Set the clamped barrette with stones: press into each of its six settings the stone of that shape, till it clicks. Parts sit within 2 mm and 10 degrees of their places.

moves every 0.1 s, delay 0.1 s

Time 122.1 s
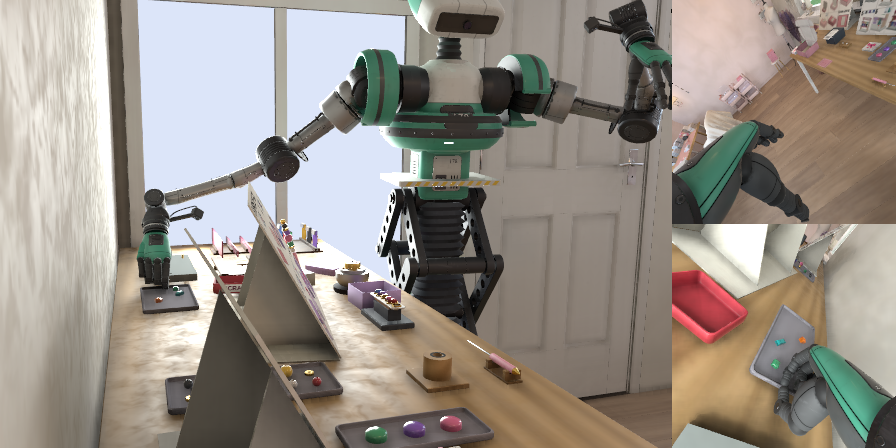C509 R403603615501600500523499403000t518538606i519552608m506543571r490540563l479540556e467528665 L666494585500600501481499598096t515512623i521394624m504394625r487393622l472396602e700500660

Rm500500497r500500497l500500498
hold
Rm500500497r500501497l500500498
hold
R501500498i501494496m500500497r500501498l500501498
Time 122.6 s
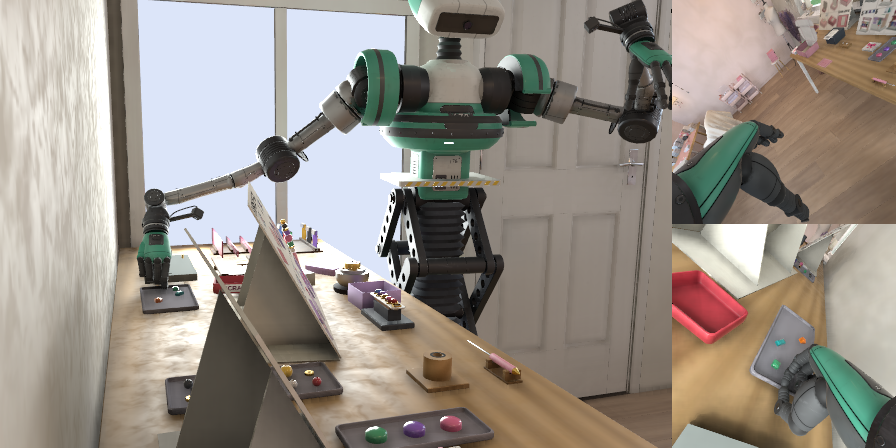C509 R403603615501600500523499403000t517538606i519552608m506543567r490541559l479540554e467528665 L666494585500600501481499598096t515512623i521394624m504394625r487393622l472396602e700500660

R502500495
R503500490m500501498r499501498
R504500486
R506500482m500501499r500501499l500501499
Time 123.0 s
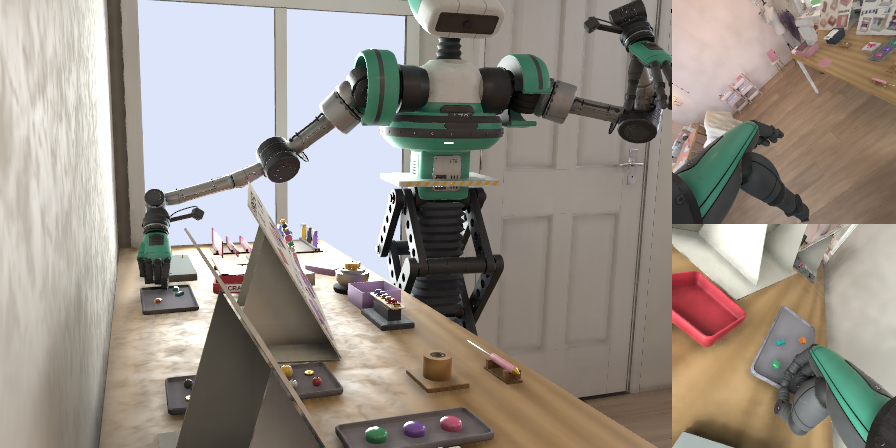C509 R404603613501600500523499403000t517537606i519552608m506544564r490542557l478541552e467528664 L666494585500600501481499598096t515512623i521394624m504394625r487393622l472396602e700500660

R507500479
R508500475
R509500473
R510500471
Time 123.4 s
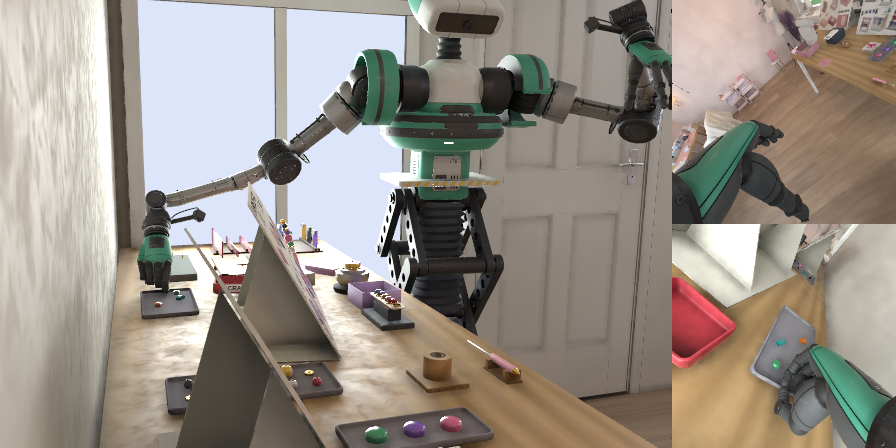C509 R406603605501600500523500403000t517537606i519552608m506545563r490542556l478542551e468529661 L666494585500600501481499598096t515512623i521394624m504394625r487393622l472396602e700500660

R510500471
R510500471
R510500472
R509500474
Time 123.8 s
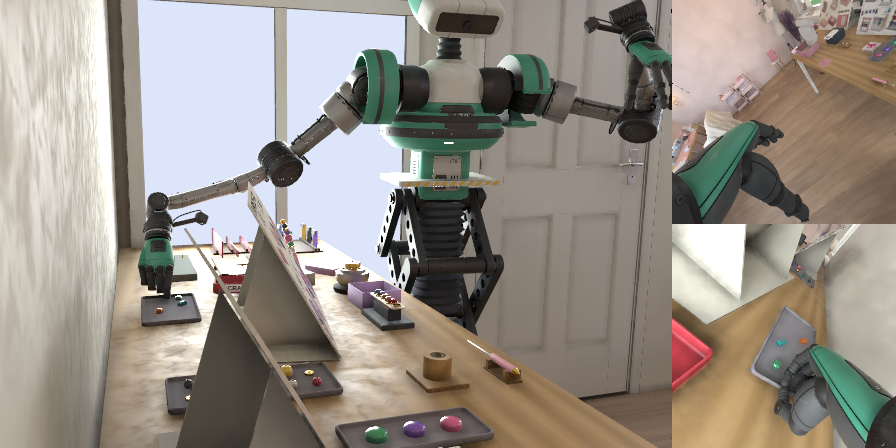C509 R411603593501600500523500403000t517537606i519552608m506545563r490542556l478542551e469530656 L666494585500600501481499598096t515512623i521394624m504394625r487393622l472396602e700500660

R508500476
R506500480
R505500484
R504500489
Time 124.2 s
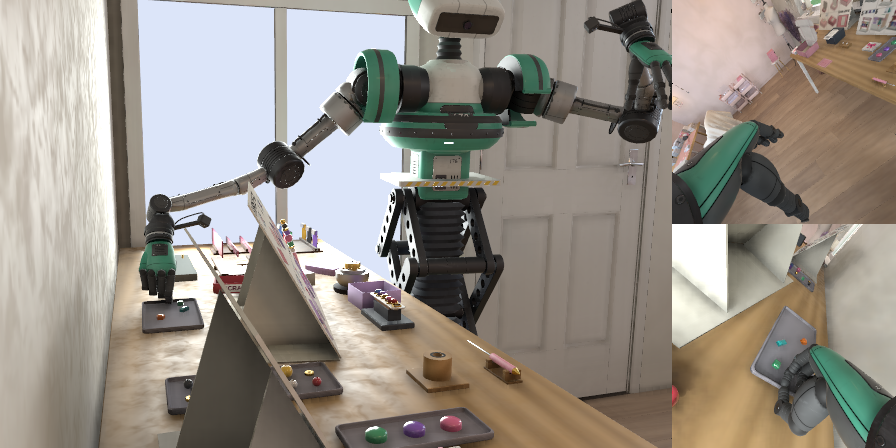C509 R414603584501600500523500403000t517537606i519552608m506545563r490542556l478542551e470530651 L666494585500600501480499598096t515512623i521394624m504394625r487393622l472396602e700500660

R503500493
R501500496
hold
hold
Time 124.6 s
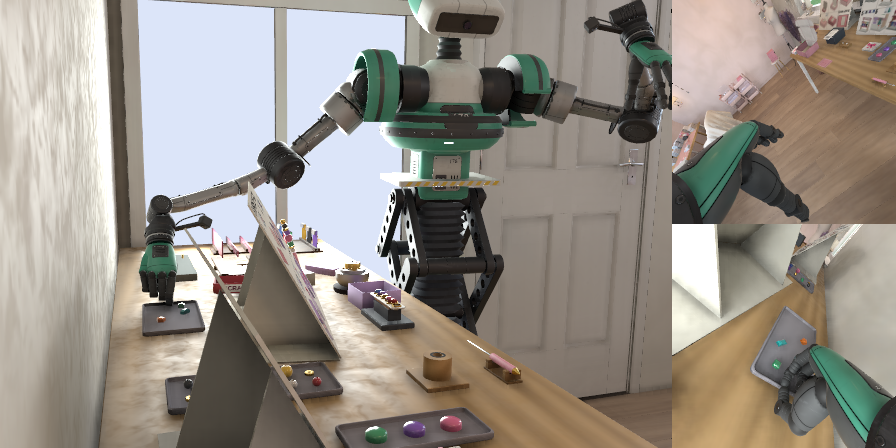C509 R415603580501600500523500403000t517537606i519552608m506545563r490542556l478542551e470530649 L666494585500600501481499598096t515512623i521394624m504394625r487393622l472396602e700500660

hold
R500500500500500501500t501502499i501497498
Rt500499500i500499500
R500499500i500501500
R500498500t500498500i500502500
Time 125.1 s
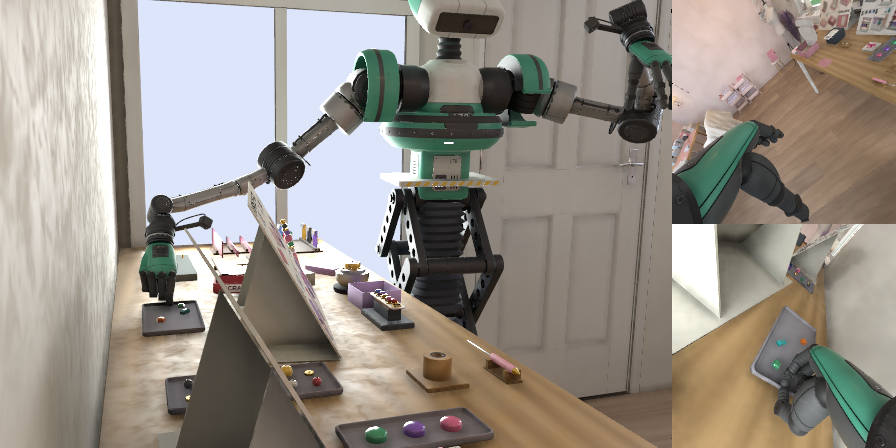C509 R415603580500600500523500403000t517537606i519552608m506545563r490542556l478542551e470531649 L666494585500600501480499598096t515512623i521394624m504394625r487393622l472396602e700500660

R500496500t500498500i500503500
R501494499t500496500i499505500m500500501r500500501l500500501
R505491495500504500500t500496500i499507499m500499505r500500503l501498503e501504512
R510490492500507500500t500499501i499504500m500498507r500499503l501498505
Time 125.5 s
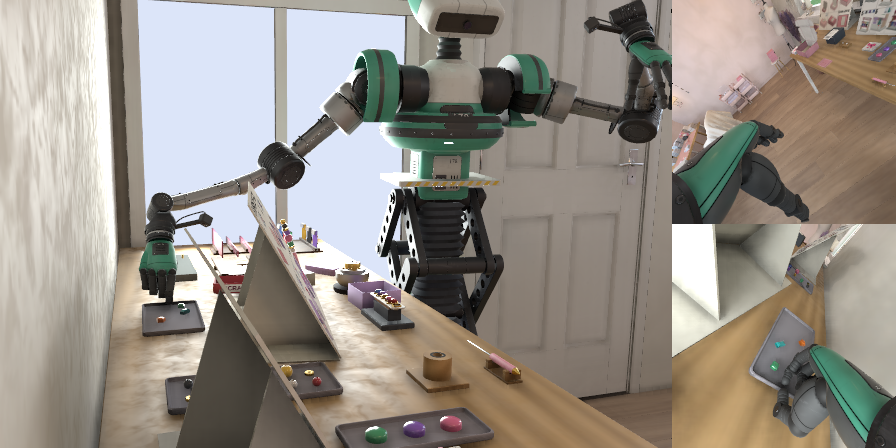C509 R415601580500600500523500403002t517533606i519557608m506544564r490542557l478542552e470531650 L666494585500600501480499598096t515512623i521394624m504394625r487393622l472396602e700500660

R511493492500507500500t500497501i499506500m500499507r500498507l500499504
R508496493500505500500m500499504
R505499495500504500500m500500502r499500504l500500502
R504500496500503500500m500500502r500500502
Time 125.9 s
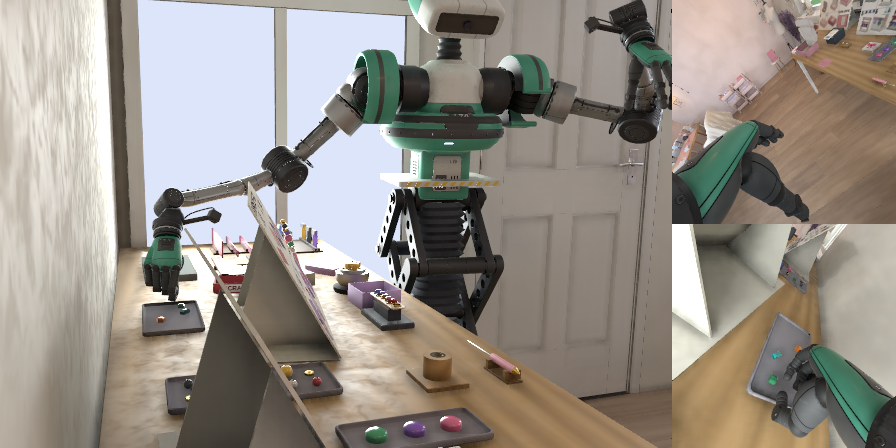C509 R419598577500600500514500401008t517530607i518564608m506542571r490540564l478540556e472533655 L666494585500600501480499598096t515512623i521394624m504394625r487393622l472396602e700500660

Rr500500502l500500502
R501500499500501500500m500501502
hold
Rl501500501
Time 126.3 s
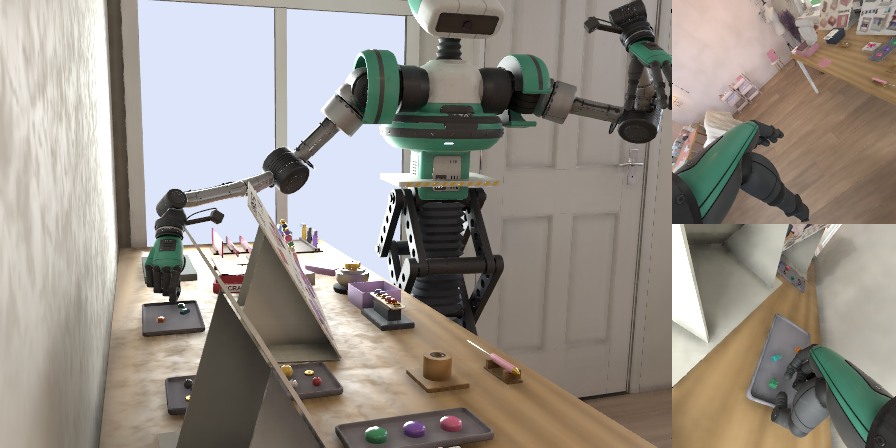C509 R420599576500600500511500401009t517530607i518564608m506543573r490540566l478540558e473534656 L666494585500600501481499598096t515512623i521394624m504394625r487393622l472396602e700500660

hold
Rm500500501l501499501
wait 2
R504501499499500499500
R507502499
R507504499
R505505499
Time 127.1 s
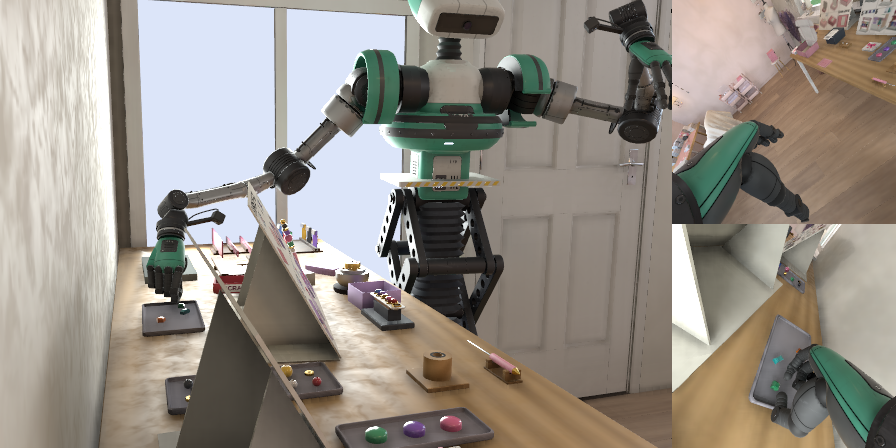C509 R421599575501600499511499401009t517530607i518564608m506543574r490540566l479539560e474535656 L666494585500600501481499598096t515512623i521394624m504394625r487393622l472396602e700500660

R503506499
R501507500
R500505500
R500503500
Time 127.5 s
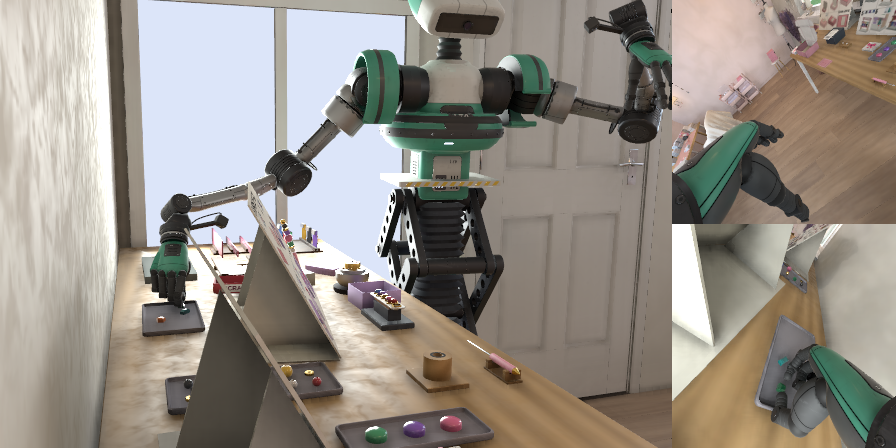C509 R422601575501600499511499401009t517530607i518564608m506543574r490540566l479539560e474536656 L666494585500600501480499598096t515512623i521394624m504394625r487393622l472396602e700500660

R500501500500499500500
hold
hold
hold
